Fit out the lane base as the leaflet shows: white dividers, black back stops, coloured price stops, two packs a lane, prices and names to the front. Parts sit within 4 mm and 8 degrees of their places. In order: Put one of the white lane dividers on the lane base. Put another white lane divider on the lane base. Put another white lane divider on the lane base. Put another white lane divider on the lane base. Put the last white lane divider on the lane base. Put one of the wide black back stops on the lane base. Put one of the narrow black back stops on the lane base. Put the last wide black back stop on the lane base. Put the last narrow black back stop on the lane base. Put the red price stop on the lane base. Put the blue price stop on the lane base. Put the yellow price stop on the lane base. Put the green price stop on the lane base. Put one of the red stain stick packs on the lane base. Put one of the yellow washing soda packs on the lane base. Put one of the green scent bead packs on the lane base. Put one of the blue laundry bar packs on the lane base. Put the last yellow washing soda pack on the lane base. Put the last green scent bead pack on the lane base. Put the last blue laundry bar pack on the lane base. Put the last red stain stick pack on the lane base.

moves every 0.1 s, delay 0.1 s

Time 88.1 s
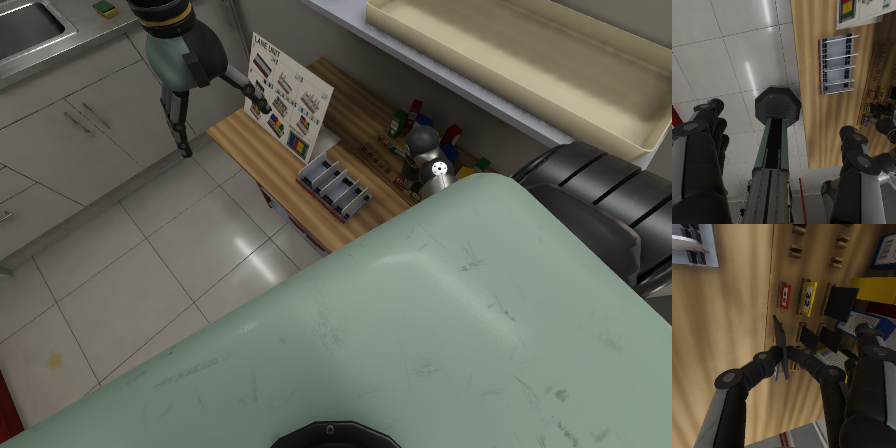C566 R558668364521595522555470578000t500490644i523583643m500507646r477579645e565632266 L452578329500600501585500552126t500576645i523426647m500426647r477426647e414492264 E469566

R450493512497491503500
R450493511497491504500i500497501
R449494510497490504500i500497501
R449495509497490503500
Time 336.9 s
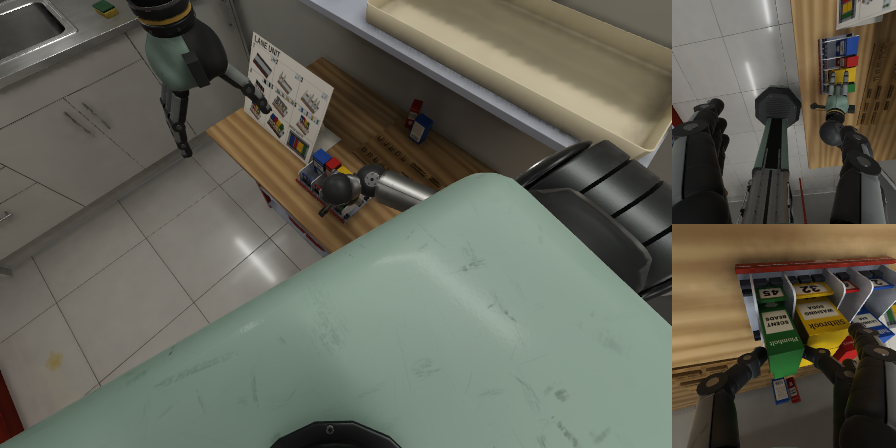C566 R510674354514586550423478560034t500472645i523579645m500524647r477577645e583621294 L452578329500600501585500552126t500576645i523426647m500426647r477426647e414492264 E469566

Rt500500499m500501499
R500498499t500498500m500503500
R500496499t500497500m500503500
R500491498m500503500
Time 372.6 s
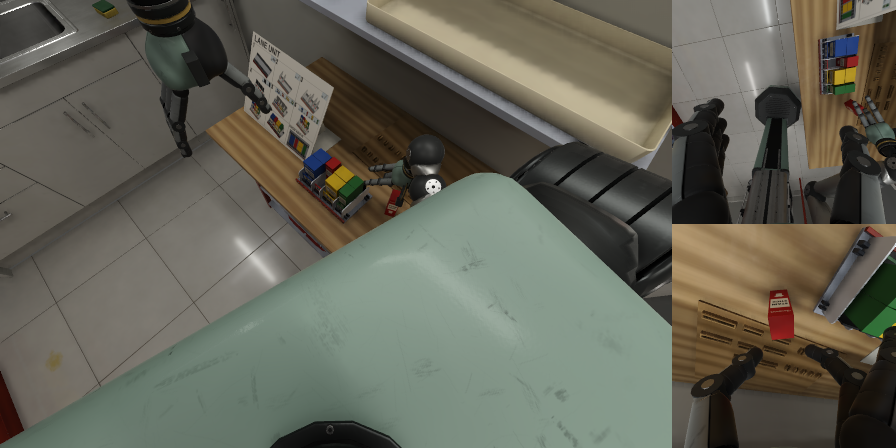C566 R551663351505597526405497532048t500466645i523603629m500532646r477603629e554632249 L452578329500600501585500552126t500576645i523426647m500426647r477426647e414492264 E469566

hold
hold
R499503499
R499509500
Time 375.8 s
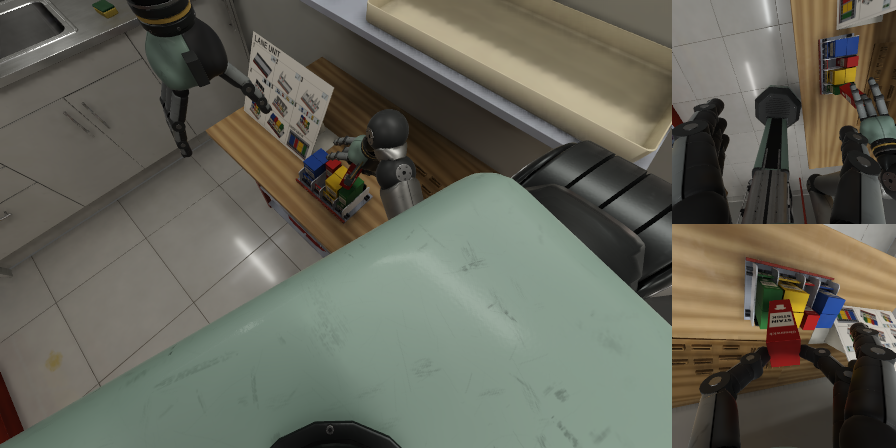C566 R511642358484590540418465545029t500476645i523579645m500523646r477583643e549634261 L452578329500600501585500552126t500576645i523426647m500426647r477426647e415492264 E469566

R460501522500509503500
R466503520496509498500i500499500r500498501
R472505517493509493500r500498501
R478506515491509490500
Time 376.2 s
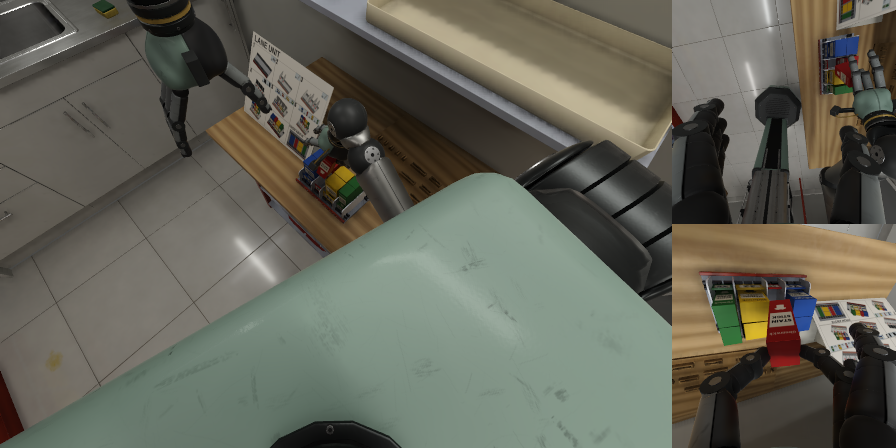C566 R496644367492592537425470558029t500476645i523578645m500523646r477579645e551632283 L452578329500600501585500552126t500576645i523426647m500426647r477426647e414492264 E469566

R482508512490508489500
R486511509490507489500
R490516506492505491500
R493519504494503493500
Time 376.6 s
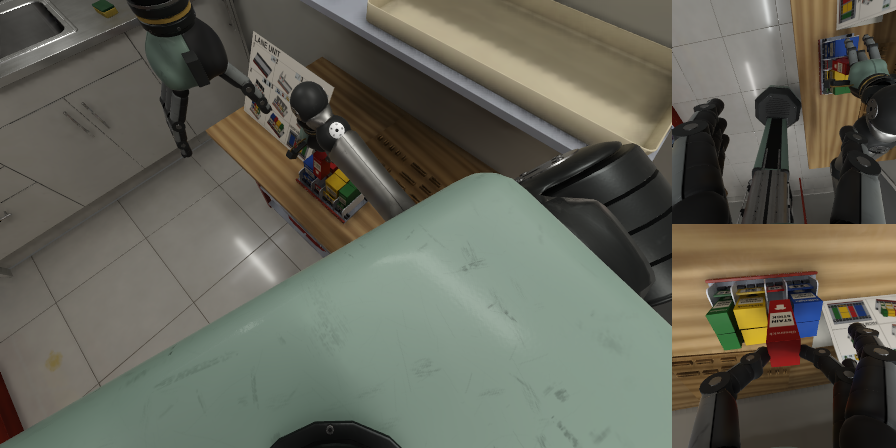C566 R490650372510597524429491570029t500476645i523578645m500523646r477578645e544627299 L452578329500600501585500552126t500576645i523426647m500426647r477426647e415492264 E469566

R496518502496502496500
R499513500
R500507499
R500501498
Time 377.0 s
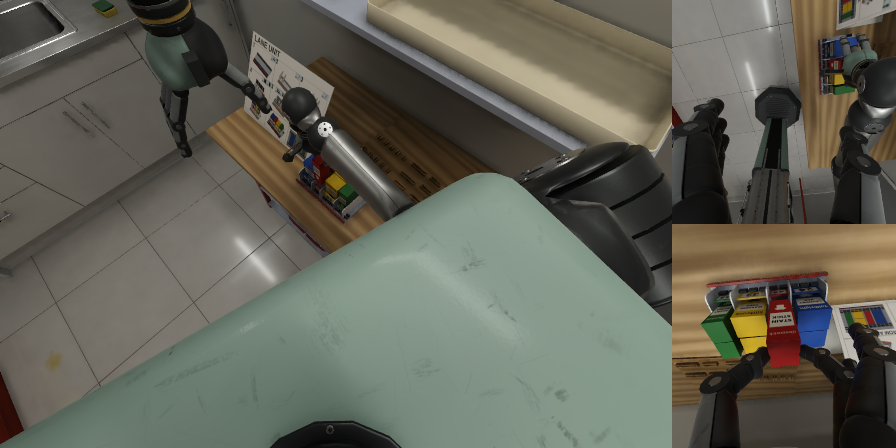C566 R489656372514597520430496571029t500476645i523578645m500523646r477578645e542626300 L452578329500600501585500552126t500576645i523426647m500426647r477426647e415492264 E469566

hold
hold
R502501500501499499500
R504504501502499499500
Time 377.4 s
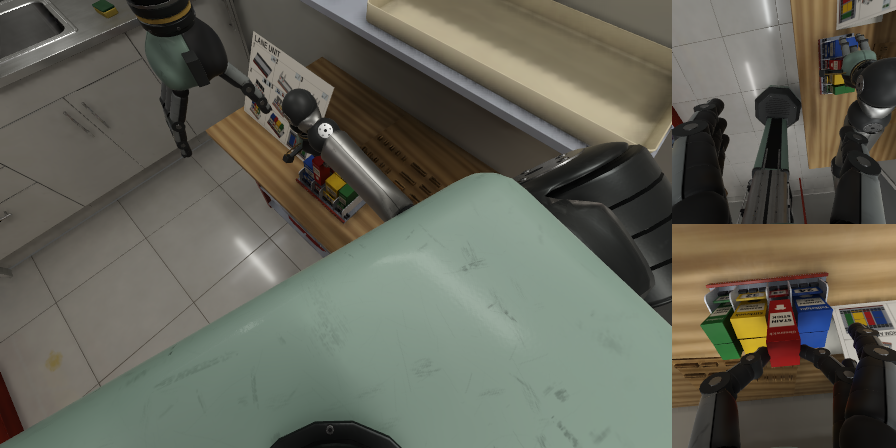C566 R490656373515597520429496571029t500476645i523578645m500523646r477578645e543626300 L452578329500600501585500552126t500576645i523426647m500426647r477426647e415492264 E469566

R503507501
R502509500
R502513499
R501517499
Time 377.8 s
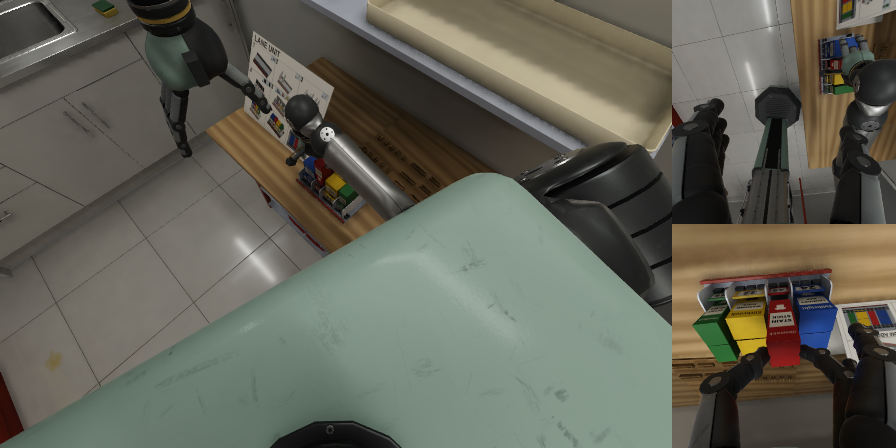C566 R491661374515597522429495570029t500476645i523578645m500523646r477578645e545627299 L452578329500600501585500552126t500576645i523426647m500426647r477426647e415492264 E469566

R500519500
R500519500
R500515499
R501511498
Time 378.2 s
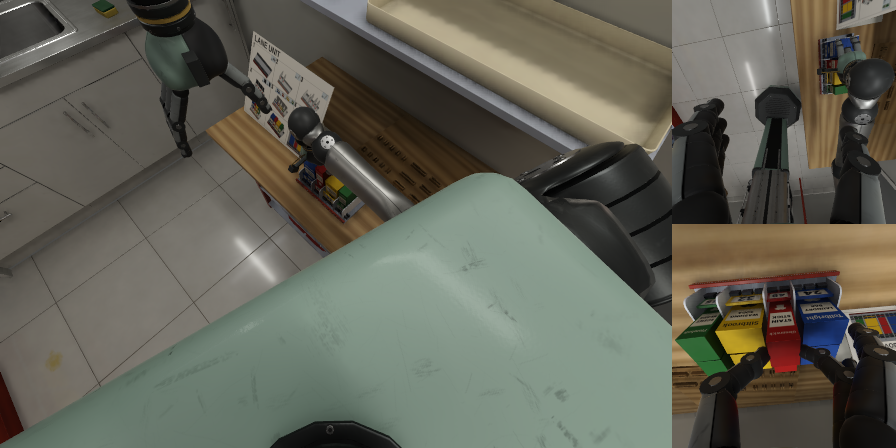C566 R491669374515597521429495571029t500476645i523578645m500523646r477578645e546627298 L452578329500600501585500552126t500576645i523426647m500426647r477426647e415492264 E469566

hold
R500501499
hold
hold
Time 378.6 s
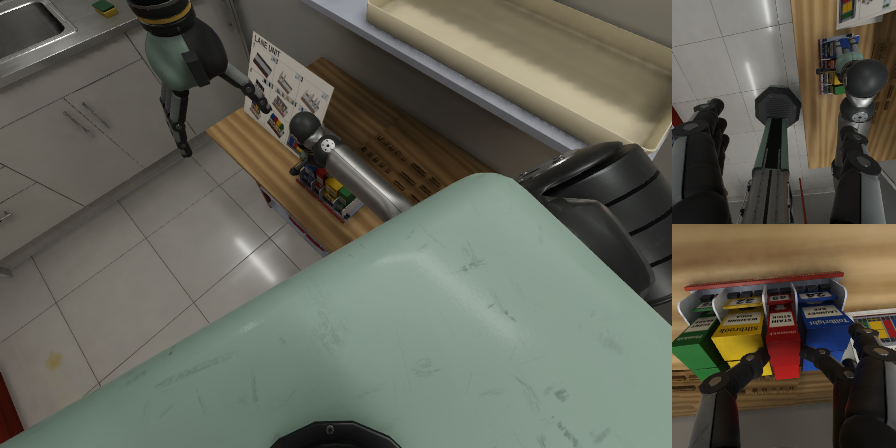C566 R491671374515597522429495570029t500476645i523578645m500523646r477578645e546628298 L452578329500600501585500552126t500576645i523426647m500426647r477426647e415492264 E469566

hold
R500499498
R500500498
hold
R500501499
R500501499
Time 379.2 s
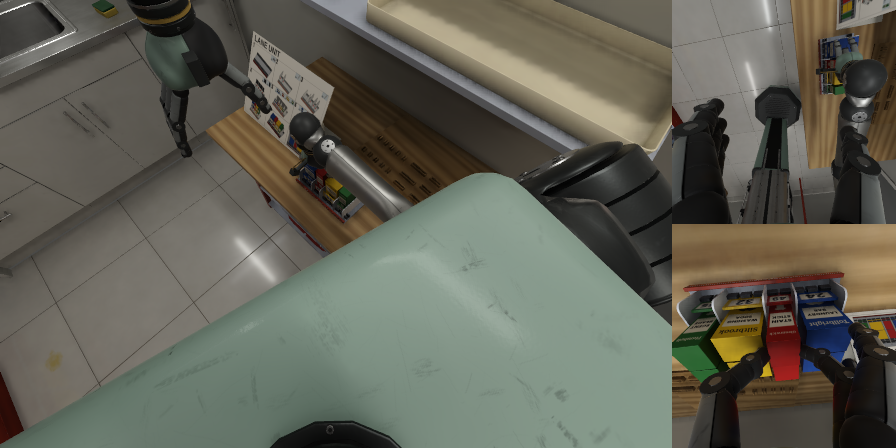C566 R491671374515597522429495570029t500476645i523578645m500523646r477578645e546628298 L452578329500600501585500552126t500576645i523426647m500426647r477426647e415492264 E469566

R500499499
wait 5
R500498498t500516495m500474490
Rt500507498m500488497
Rt500499500m500500501
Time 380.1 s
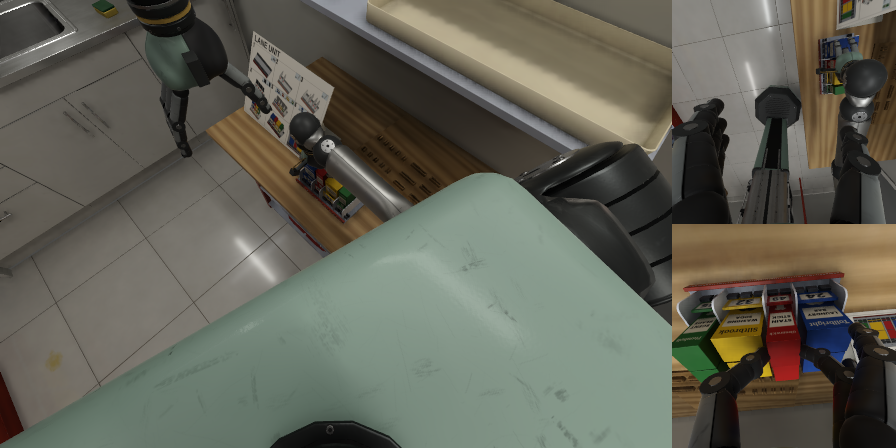C566 R491671374515597522429495570030t500476645i523578645m500523647r477578645e546628298 L452578329500600501585500552126t500576645i523426647m500426647r477426647e415492264 E469566

Rm500501500
hold
R500498499t500499500m500500499
Rt500498500m500501499
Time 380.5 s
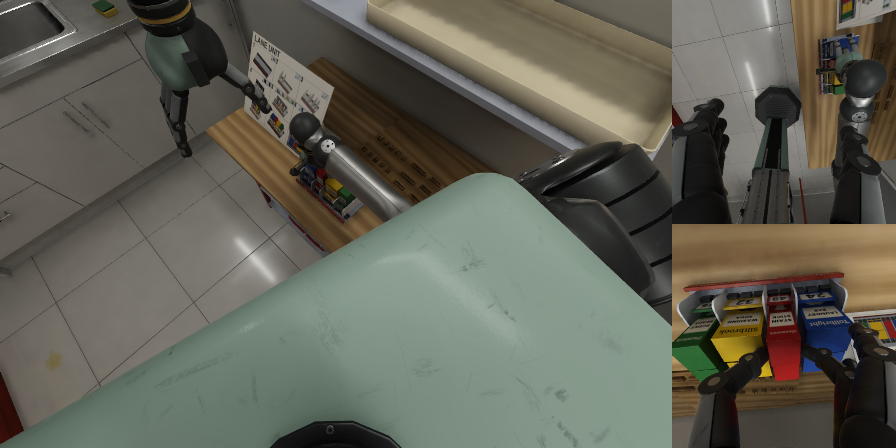C566 R491671374515597522429495570034t500474645i523578645m500526647r477578645e546628298 L452578329500600501585500552126t500576645i523426647m500426647r477426647e415492264 E469566

R500497499t500495500i500506497m500504500r500506497
R500493499i500513493m500503500r500514492
R499488499500499500500i500514492r500517490
R493484500499497500500i500513492r500513491
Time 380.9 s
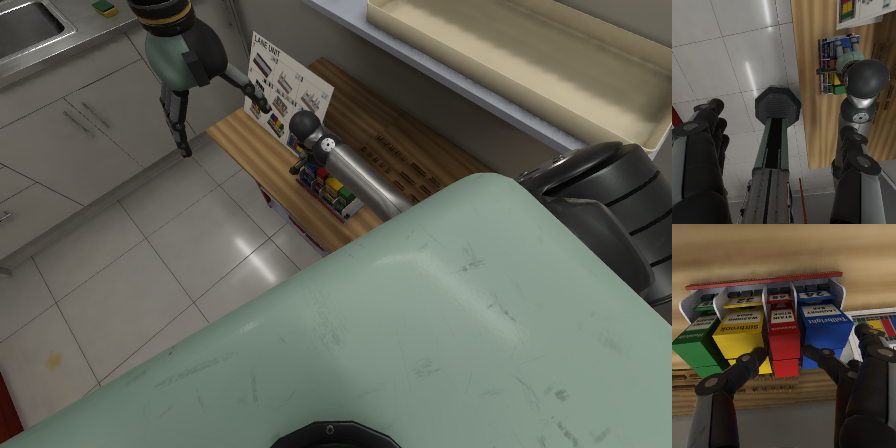C566 R491669374515597522429495570041t500470645i523588639m500529647r477589639e546627298 L452578329500600501585500552126t500576645i523426647m500426647r477426647e415492264 E469566

R487483501498495500500i500511493r500511492
R477481503496491500500i500509494r500508494
R470481505495487501500i500507495
R466481506495485502500r500504497
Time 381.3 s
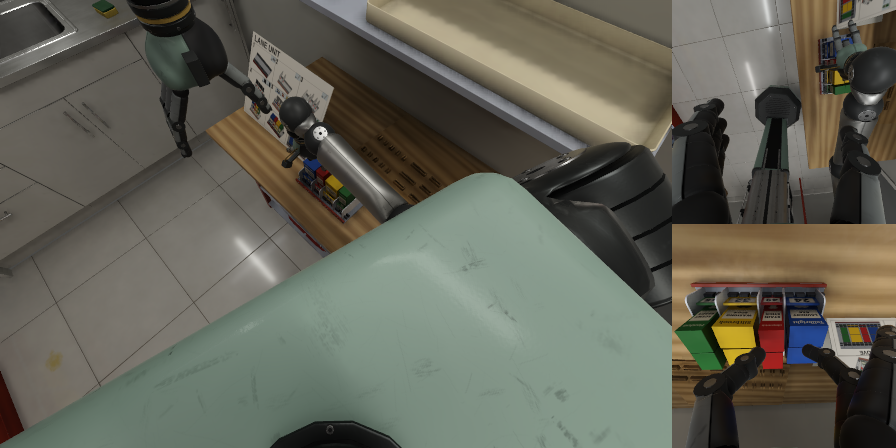C566 R482661376511598518420498560042t500469645i523601631m500529647r477600631e536625301 L452578329500600501585500552126t500576645i523426647m500426647r477426647e415492264 E469566

R465481506495484502500i500502498
R465481506495485502500i500502498
R467482506495485502500
R472484505496487502500i500503497
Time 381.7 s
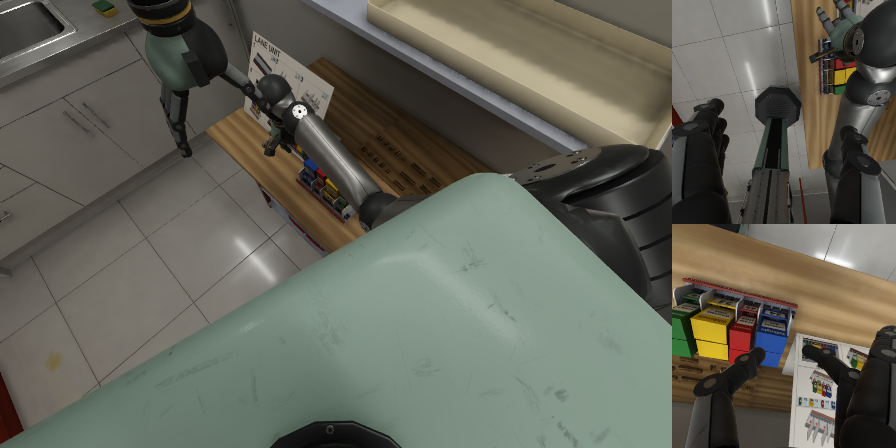C566 R467654379505599512409500540042t500469645i523600631m500529647r477603629e522619306 L452578329500600501585500552126t500576645i523426647m500426647r477426647e415492264 E469566

R476487504497489502500
R483492503498492502500
R490496501499495501500
R496498499
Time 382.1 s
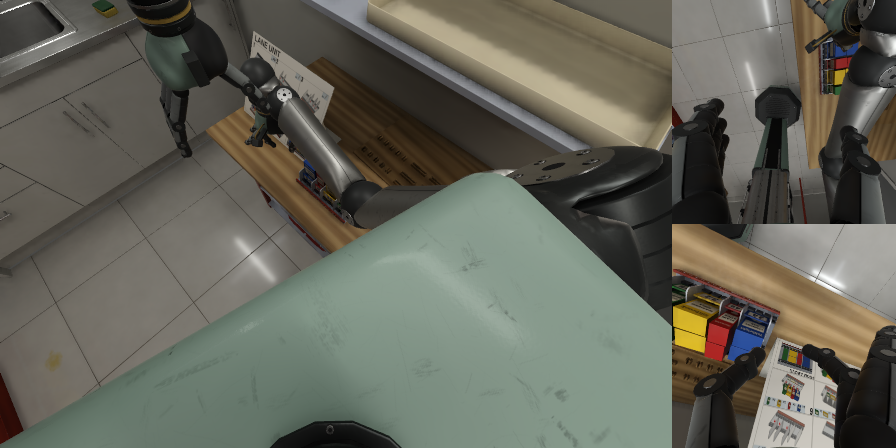C566 R459651380502600508404499529042t500469645i523600631m500529647r477603629e515615308 L452578329500600501585500552126t500576645i523426647m500426647r477426647e415492264 E469566

hold
R500499499
R500499499500500501500
hold
hold
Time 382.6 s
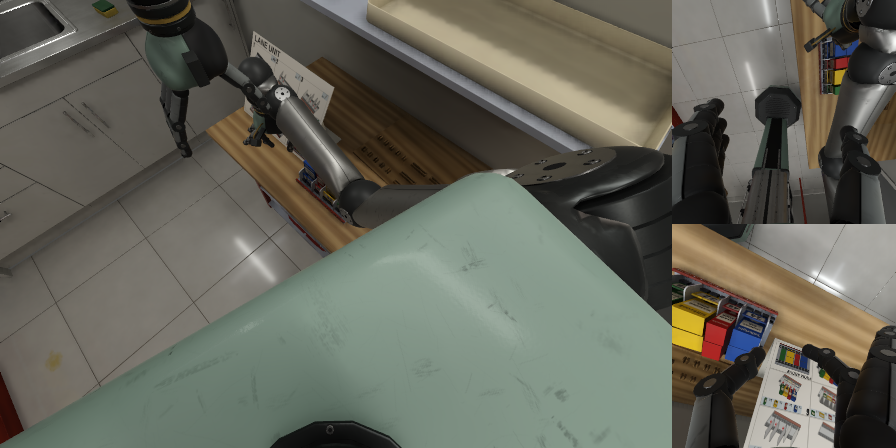C566 R458651380501600508404499528042t500469645i523600631m500529647r477603629e514615308 L452578329500600501585500552126t500576645i523426647m500426647r477426647e415492264 E469566

hold
hold
hold
hold
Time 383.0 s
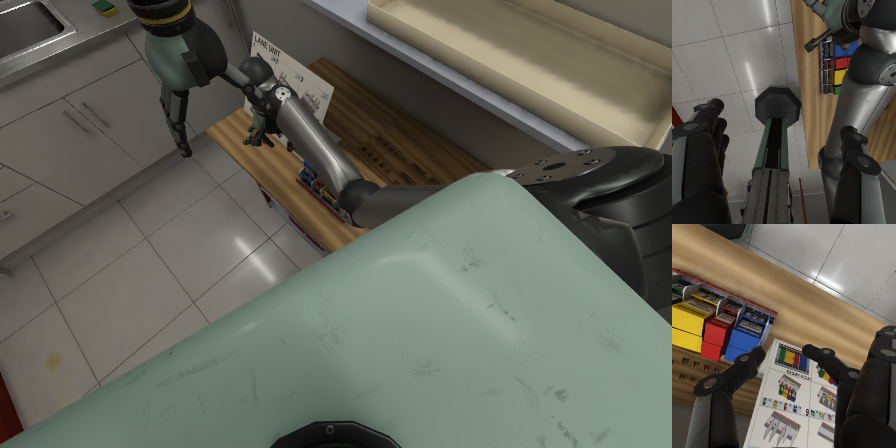C566 R458651380501600508404499528042t500469645i523600631m500529647r477603629e514615308 L452578329500600501585500552126t500576645i523426647m500426647r477426647e415492264 E469566

hold
hold
hold
hold
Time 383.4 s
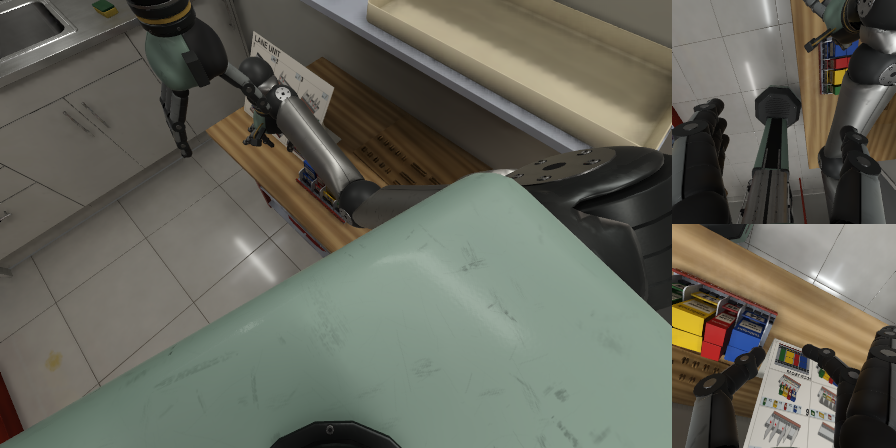C566 R458651380501600508404499528042t500469645i523600631m500529647r477603629e514615308 L452578329500600501585500552126t500576645i523426647m500426647r477426647e415492264 E469566

done
